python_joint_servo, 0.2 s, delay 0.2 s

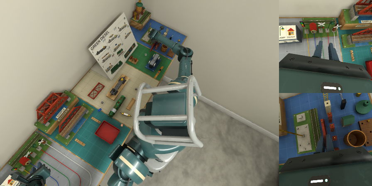R joints 68 67 -78 61 -131 71 84, 490 -690 60, 10 -60 -79, -99 -16 -1, 7. L joints 115 113 -111 114 -93 56 -7, 390 509 150, 64 -9 -76, -14 -99 0, 21. Torso joints 416. Base. Camera 71 231 1057, 19 -39 -90, -77 -63 11
right.servo_j([1.194, 1.176, -1.364, 1.056, -2.290, 1.234, 1.461])
right.gripper.move(0.007)
left.servo_j([2.011, 1.976, -1.938, 1.994, -1.628, 0.980, -0.120])
left.gripper.move(0.021)
torso.move(0.416)
base.move(0.000, 0.000, 0.000)

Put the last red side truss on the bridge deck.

right.servo_j([1.214, 1.187, -1.355, 1.074, -2.290, 1.260, 1.448])
right.gripper.move(0.000)
left.servo_j([2.011, 1.977, -1.938, 1.994, -1.627, 0.980, -0.121])
